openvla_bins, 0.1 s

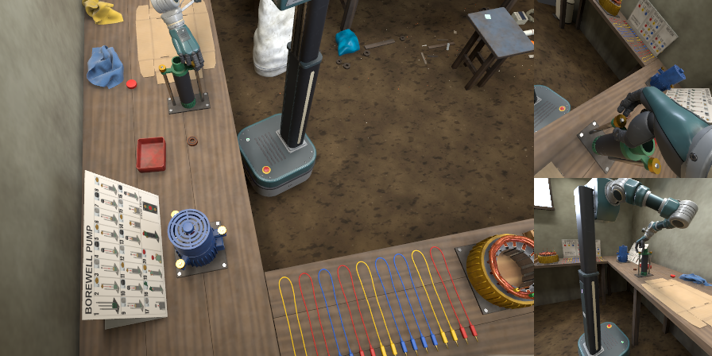R -260 -417 1310, -1 43 90, 55 76 -35, 30, tips 14 25 124, 24 70 125, 6 69 126, -10 41 64, -21 40 57. Base. Camera 2036, 3 -43 -90

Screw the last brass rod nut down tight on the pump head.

128 128 128 129 113 96 79 128 128 128 128 128 128 128 128 128 128 128 128 128 128 128 128 128 128
